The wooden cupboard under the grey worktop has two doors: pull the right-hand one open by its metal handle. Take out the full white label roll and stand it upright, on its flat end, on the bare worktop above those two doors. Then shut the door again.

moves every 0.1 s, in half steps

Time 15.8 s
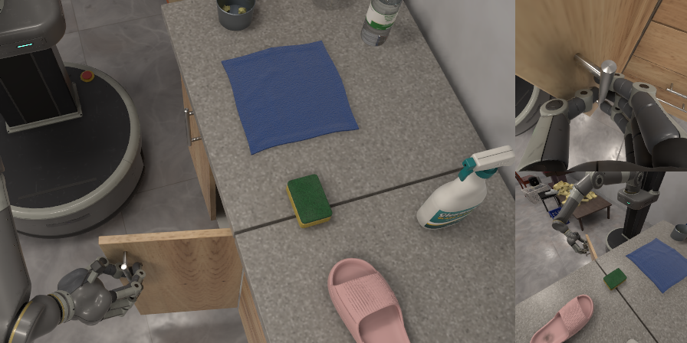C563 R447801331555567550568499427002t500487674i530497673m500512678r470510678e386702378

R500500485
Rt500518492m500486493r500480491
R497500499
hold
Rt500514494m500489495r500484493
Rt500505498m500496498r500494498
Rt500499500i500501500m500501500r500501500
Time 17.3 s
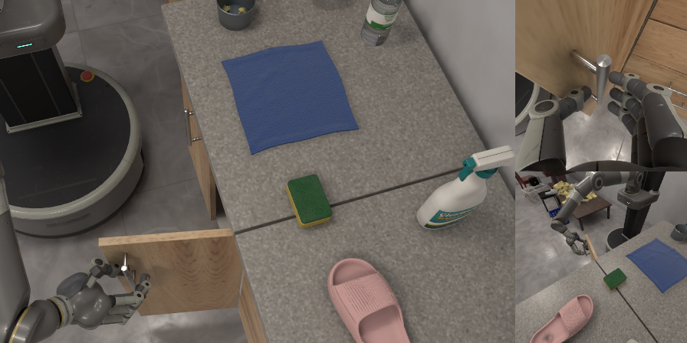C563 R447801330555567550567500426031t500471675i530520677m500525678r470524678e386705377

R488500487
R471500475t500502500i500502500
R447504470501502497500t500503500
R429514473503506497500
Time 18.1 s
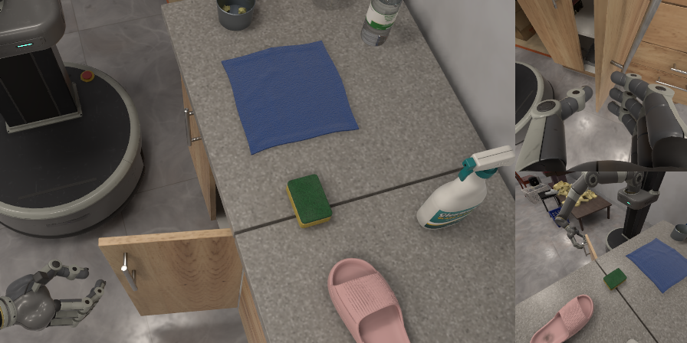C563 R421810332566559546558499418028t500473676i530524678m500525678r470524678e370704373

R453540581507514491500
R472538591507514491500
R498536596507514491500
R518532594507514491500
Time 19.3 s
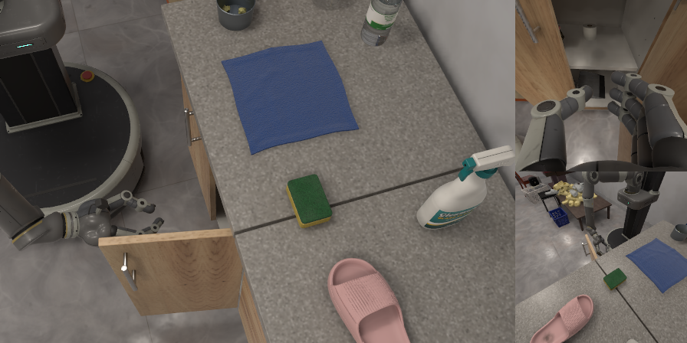C563 R453825376588540526529500404028t500474676i530524678m500525678r470524678e373701374

R592502519500512496500
R579502516501512497500e538510508
R560500510501510497500e533508508
R542498507499508498500
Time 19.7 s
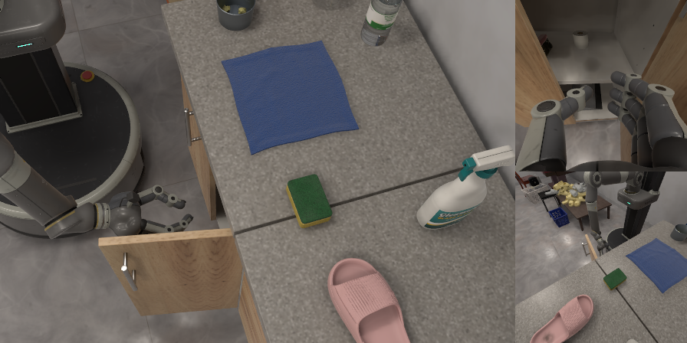C563 R469825379590538520521500402028t500474676i530524678m500525678r470524678e382704376

R520498503
hold
hold
R500500500
hold
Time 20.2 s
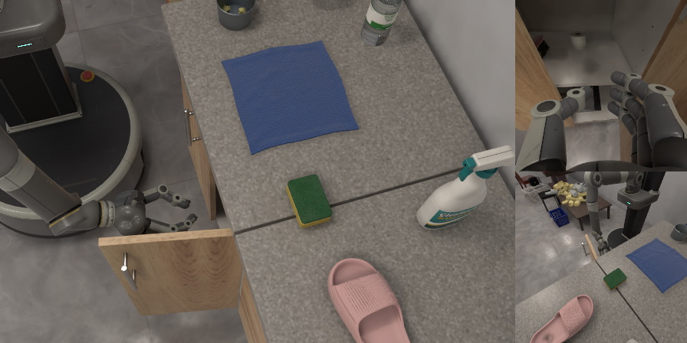C563 R471825379591538519520500402028t500473676i530524678m500525678r470524678e383704376

R500510500e500510500
R500524500e497528499
R500540500e497540499
R499546498e502548499
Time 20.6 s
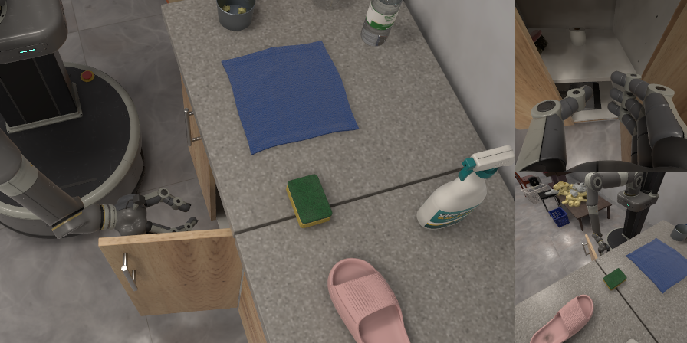C563 R471832379591538519520500402028t500473676i530524678m500525678r470524678e383709376

R500548500e502550499
R500542500e500544500
R500528500e498530501
R500510500e498514501
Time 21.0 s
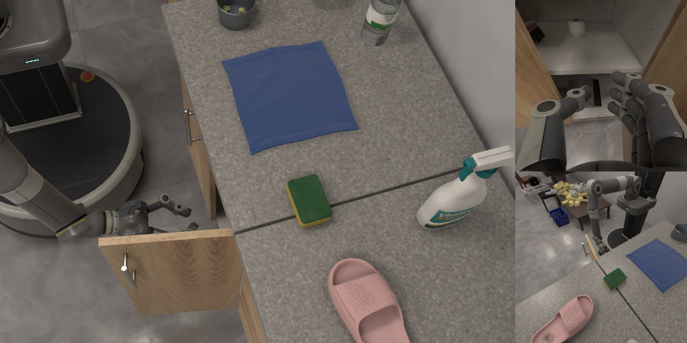C563 R471840379591538519520500402028t500473676i530524678m500525678r470524678e383718376

Re500504500
R500500500
hold
hold
hold
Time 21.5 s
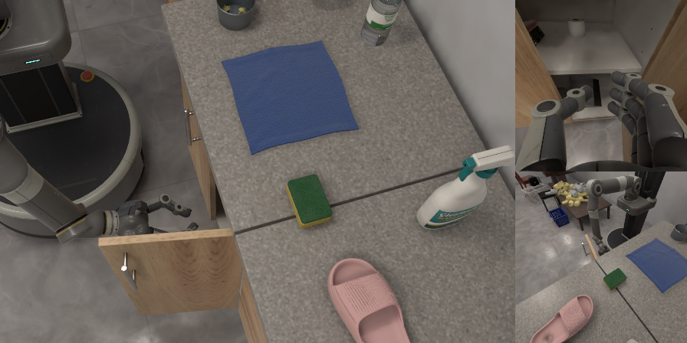C563 R471840379591538519520500402028t500474676i530524678m500525678r470524678e382718376

R500500504502498499500
R501500513504496500500e492506497
R502500525507494501500e480506493
R503500535510490503500e472512490
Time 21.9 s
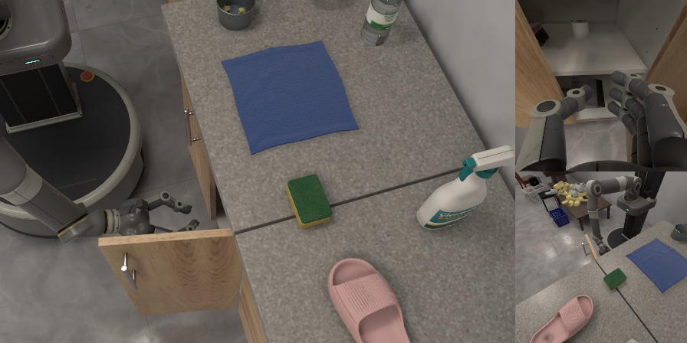C563 R471840383590538522523503403028t500473676i530524678m500525678r470524678e380719375

R504496542512486502500e462516487
R505492543510484503500e454514486
R503488540508484503500e449518486
R503484529505484502500e445518487
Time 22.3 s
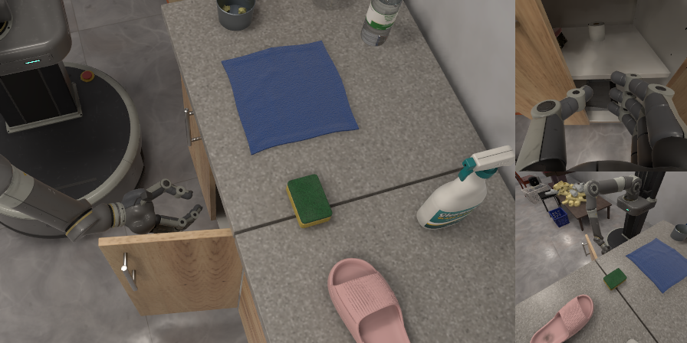C563 R472838392586537535533511406028t500474676i530524678m500525678r470524678e371723372

R507482517501486502500e442520489
R509478501497490503500e442520491
R509474486494494502500e446516494
R509474475491498499500e447518496
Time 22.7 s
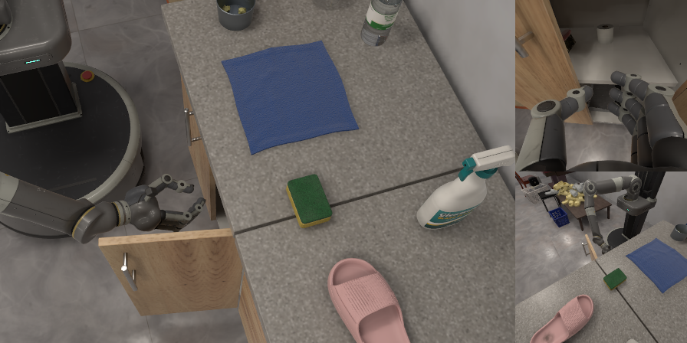C563 R474833393583539540540510409028t500473676i530524678m500525678r470524678e358727370

R508474467488502498500e452512498
R507474465488504498500e459512499
R506478467491504499500e461512500
R504484473493504499500e477506501
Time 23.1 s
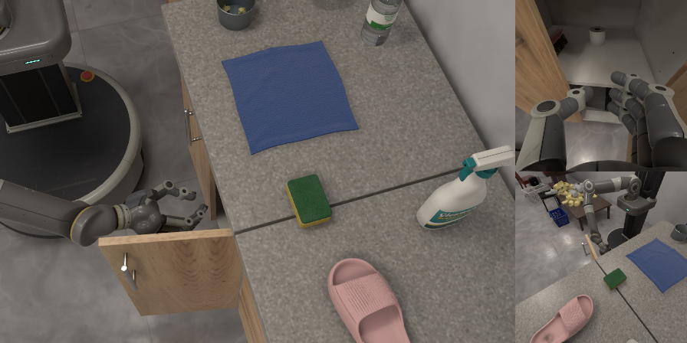C563 R476828385584542535538502408028t500474676i530524678m500525678r470524678e348730370

R502492484e487502501
Re494502500
hold
hold
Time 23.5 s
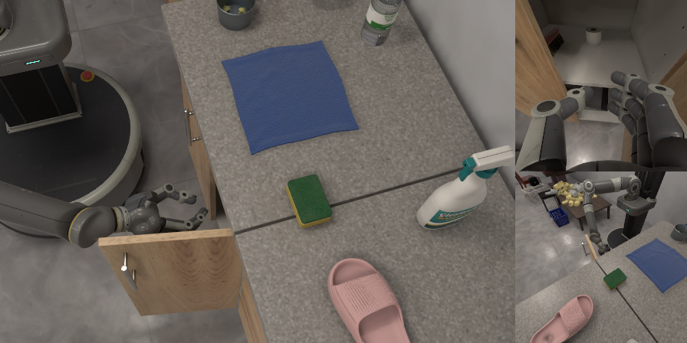C563 R476827383584542534537500407028t500474676i530524678m500525678r470524678e346730370

R527504509t500495500i500506500m500505500r500506500
R556508516500498500500t500486500i500514500m500514500r500514500
R576512523498496501500t500478500i500522500m500522500r500522500
R586514526498496501500t500473500i500525500m500525500r500525500
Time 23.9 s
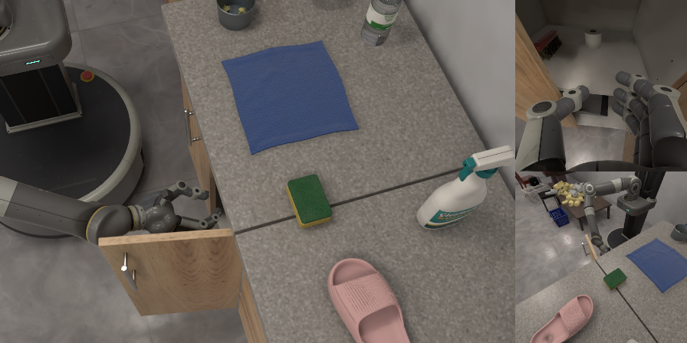C563 R487829386584542535539500408049t500463676i530536678m500536678r470536678e356733370

R593514532500496500500t500477500i500521500m500521500r500522500
R593514534500496500500t500485500r500514500
R590512537
R587512545500498500500
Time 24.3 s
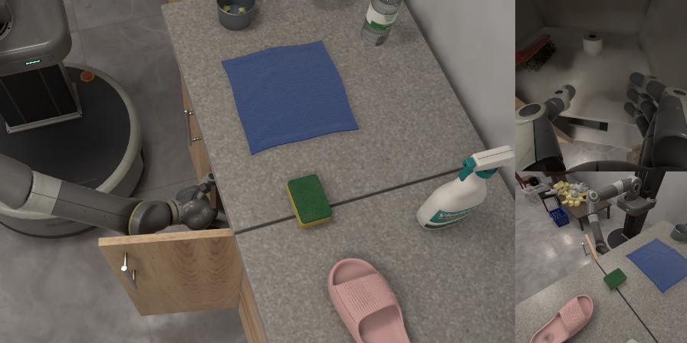C563 R507832394582542538542500409090t500442676i530556678m500556678r470556678e375739373

R585510552500496500500
R583508557498496501500i500501500m500501500
R580506559498496501500
R575506558
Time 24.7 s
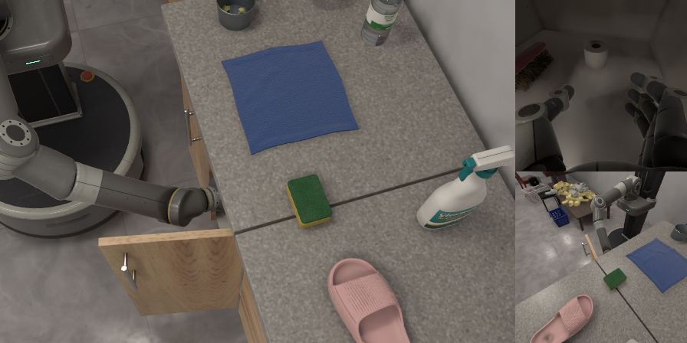C563 R524833404581542541545500411092t500441676i530556678m500556678r470557678e393743379

R566506551499498498500
R557506544499498498500
R543504532500498500500
R530502522
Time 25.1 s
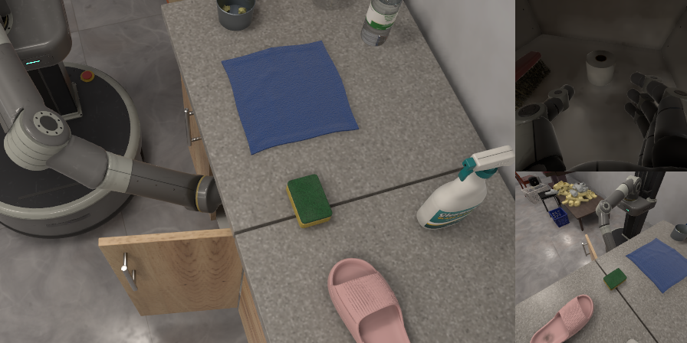C563 R539835416579542544548500412092t500441676i530557678m500557678r470557678e405747386

R515500511
R504500505
hold
hold
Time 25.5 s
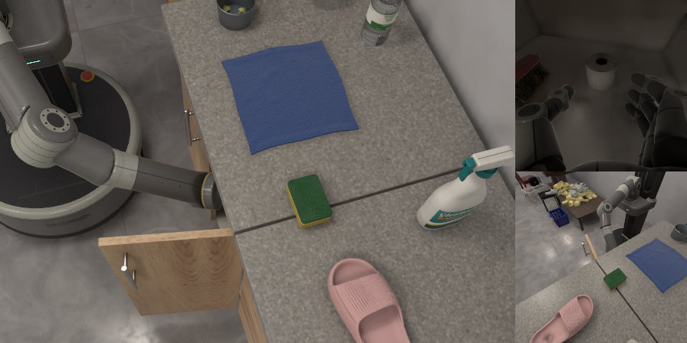C563 R541835417580542544548500412092t500441676i530557678m500557678r470557678e407747387

R519502510
R536506520
R542508524
R541508522
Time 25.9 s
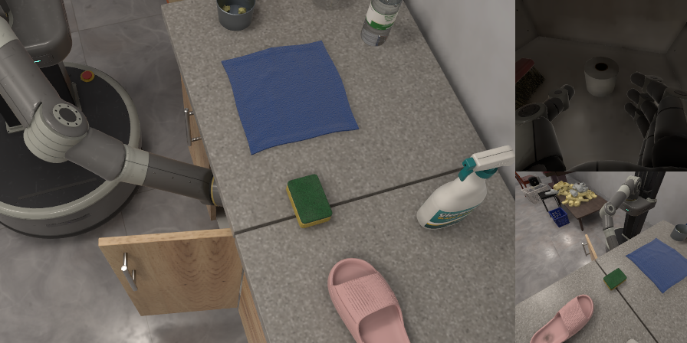C563 R548836421579542544548500412092t500441676i530557678m500557678r470557678e413749392

R539510521
R536510520
R535508518
R533508519
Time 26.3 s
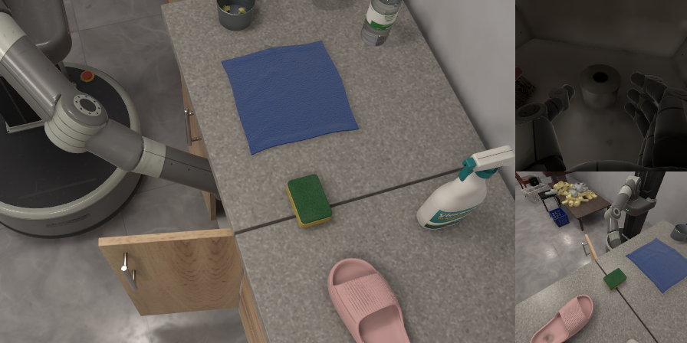C563 R556838425579542544548500412092t500441676i530557678m500557678r470557678e421752400

R531508518
R525506514
R514504507
hold
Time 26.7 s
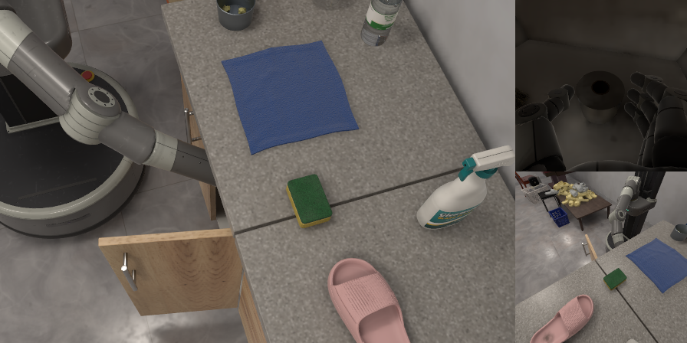C563 R562840428579542544548500412092t500441676i530557678m500557678r470557678e425755406

hold
hold
Rt500504500i500496500m500496500r500496500
Rt500512500i500488500m500488500r500488500
hold
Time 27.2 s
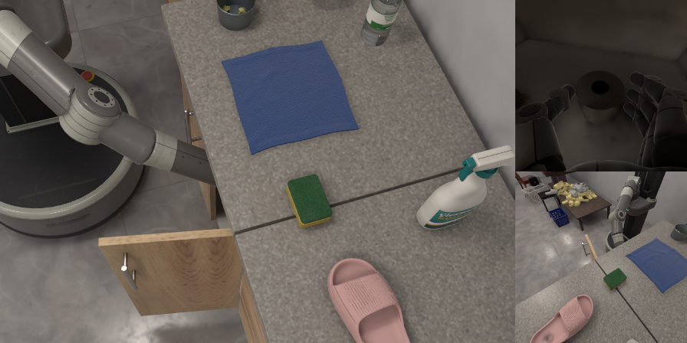C563 R562840428580542543548500412090t500442676i530555678m500555678r470555678e425755406

Rt500511500i500488500m500488500r500488500
Rt500501500i500500499m500500499r500500499
R500498500t500508499i500498500m500498500r500498500
Rt500518497i500494499m500493499r500493499
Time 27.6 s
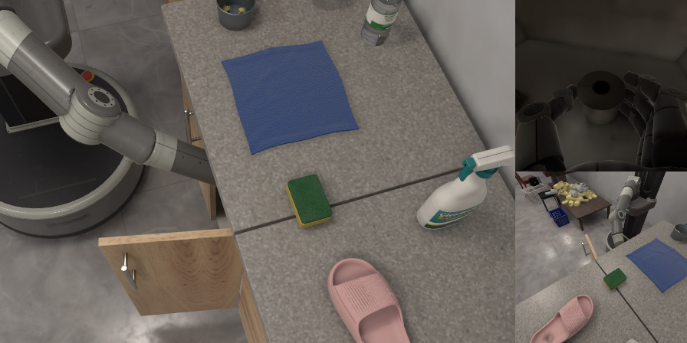C563 R562840428580542543548500412073t500451676i530545678m500547678r470546678e425755406

Rt500525495i500489499m500488499r500488499
Rm500486498
Rt500526494i500488498m500480497r500481497
hold
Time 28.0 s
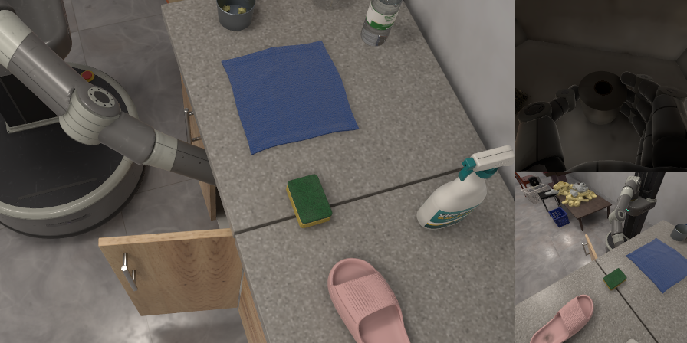C563 R562840428580542543548500412069t500455676i530539677m500547678r470546678e425755406

hold
R484482491t500525494i500493499r500483497
R466464479t500524495i500495500
R449454460t500523495i500497500m500481497
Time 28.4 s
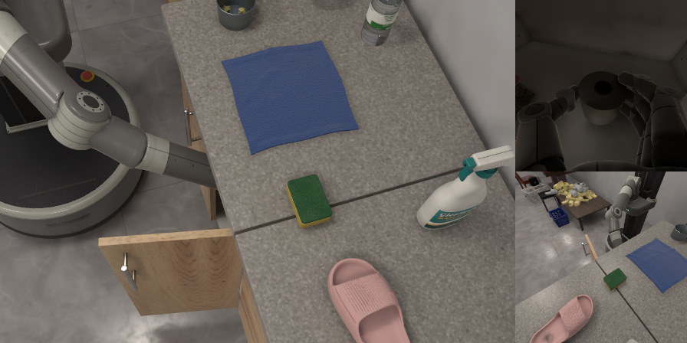C563 R557835425580542543547500412069t500455676i530536677m500546678r470545678e421751400

R434460449502498499500m500482497r500484498
R422466441t500522496i500498500
R418470440502500499500
R414474442502502499500
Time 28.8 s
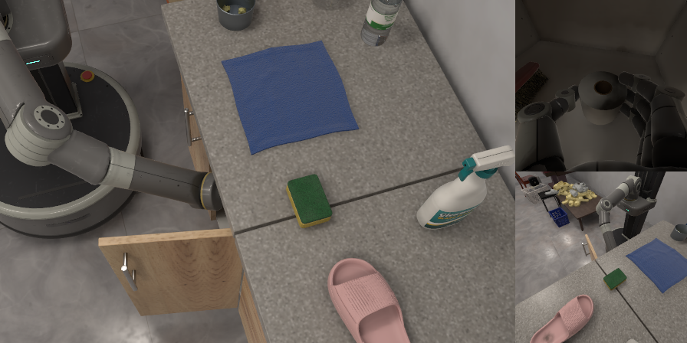C563 R542829414580542543547500412069t500454676i530536677m500546678r470545678e406743386

R413474444501502497500t500521496m500483498
R412474447501502497500e418466457
R409474450502502499500r500485498
R408472453502502499500
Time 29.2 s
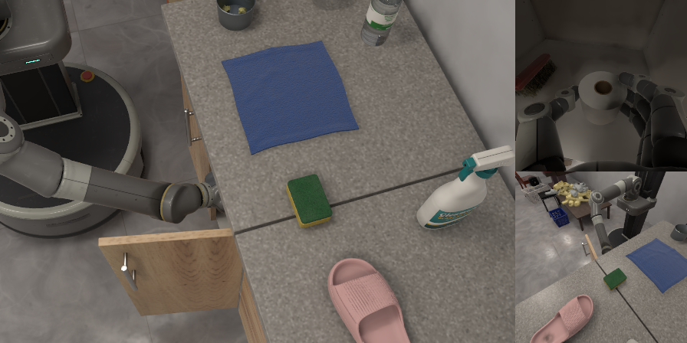C563 R519823401582540540544500410069t500454676i530536677m500547678r470545678e386736376

R407468457500504500500
R409458466500504500500
R410450469500502500500
R413444472498502501500
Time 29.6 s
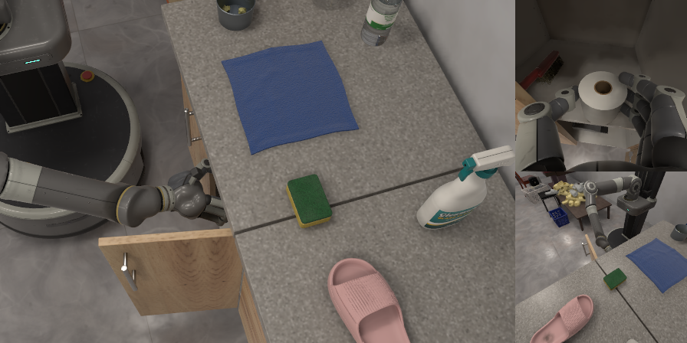C563 R499813393584541537541499409069t500454676i530536677m500547678r470545678e365727371

R418436477
R423428479500500500500
R429424479
R436420476501496502500
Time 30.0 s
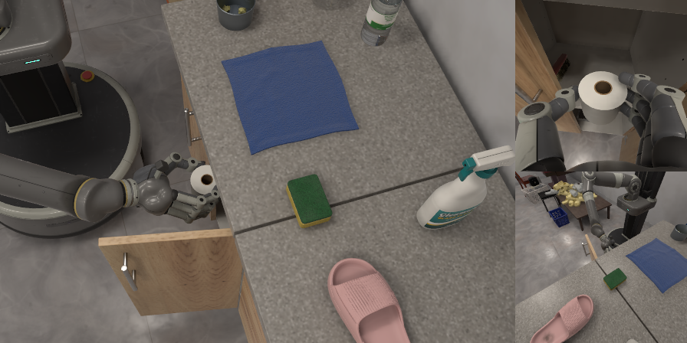C563 R482797389584541536540499408069t500454676i530536677m500547678r470545678e348710373

R442416474
R449410475501494502500
R455406475502494499500
R466402475502494499500
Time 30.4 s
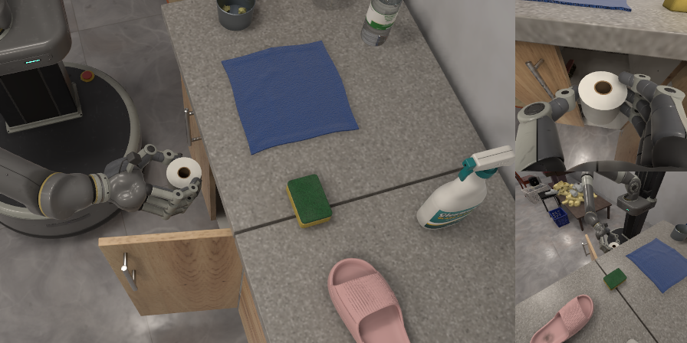C563 R471778383582542538542500409069t500454676i530536677m500547678r470545678e341690381

R476398473503492501500
R491396473501492502500
R507396474500494500500
R525398477500494500500
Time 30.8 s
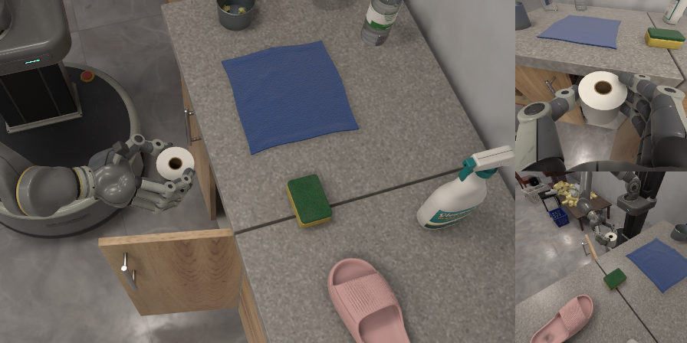C563 R470755377580543542546500411069t500454676i530536677m500547678r470545678e342675391

R540404482
R562418488502496499500
R578430495
R591446500
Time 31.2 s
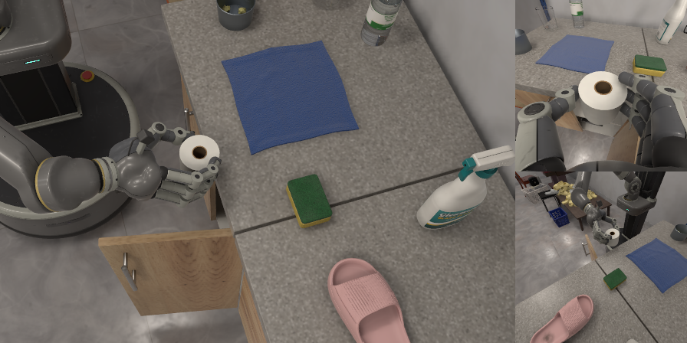C563 R485738375579543544549501413069t500454676i530536677m500547678r470545678e352670394

R595458507
R599470510499504498500
R601480511
R603486515500506500500
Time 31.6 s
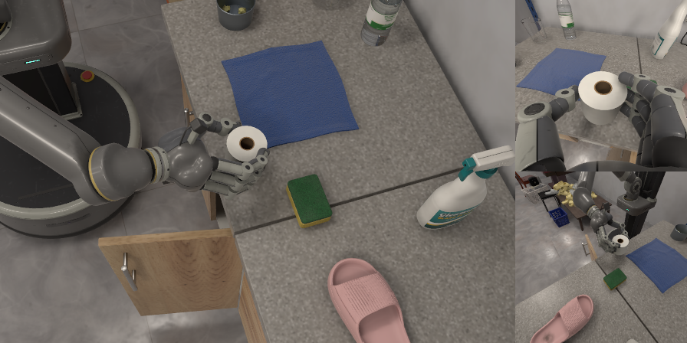C563 R508732378579543544548502412069t500454676i530536677m500547678r470545678e368673394

R604492517500506500500
R603496519497508499500
R603500519497510499500
R601502522499510498500
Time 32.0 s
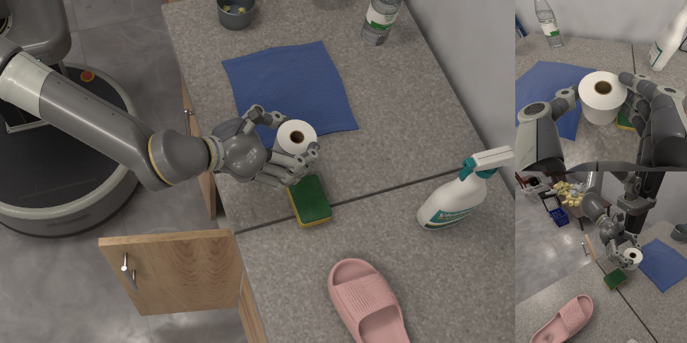C563 R531731382581544540544501410069t500454676i530536677m500547678r470545678e386678395

R601506522499510498500
R601510522499510498500
R600510524499512496500
R600516524499514496500
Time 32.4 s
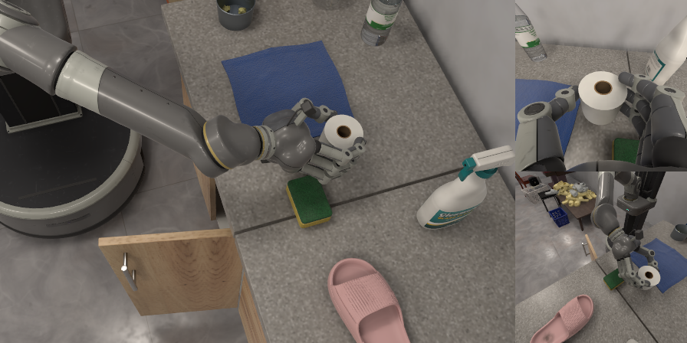C563 R554734387583543535538501407069t500454676i530536677m500547678r470545678e404686400

R594520525499512498500
R575534521497510499500
R555544514
R533542506499506498500i500499500
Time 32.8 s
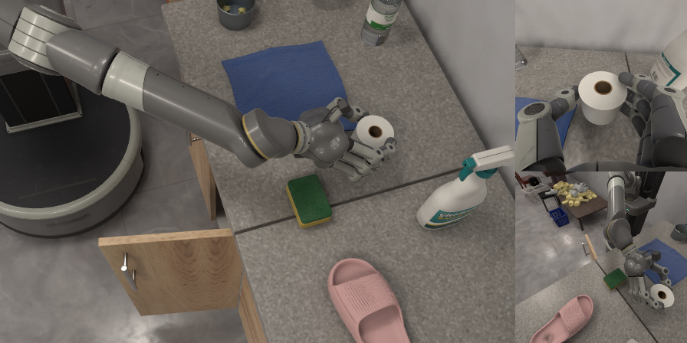C563 R569741392585543530533500406069t500454676i530536677m500547678r470545678e418697406

R518536501
R506518500
hold
hold
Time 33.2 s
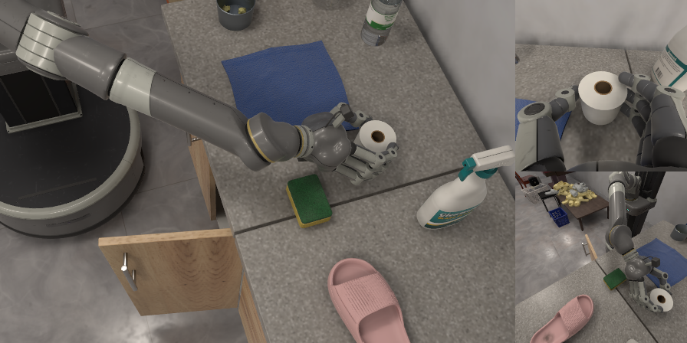C563 R571745392586543529532500405069t500454676i530537677m500547678r470545678e420700406

hold
hold
hold
R498502501
R498506501
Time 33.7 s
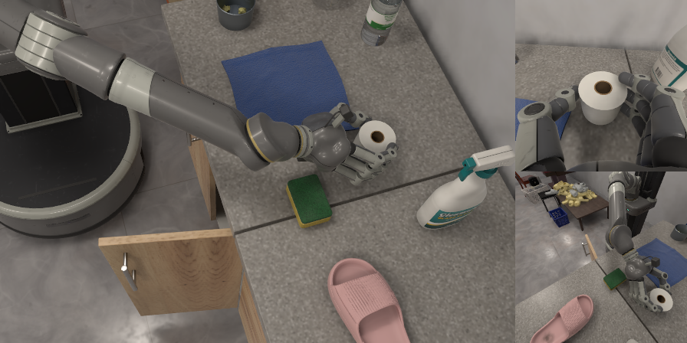C563 R571745392586543529532500405069t500454676i530537677m500547678r470545678e420700406

R500508500
R500510500
R498510501
R498498501
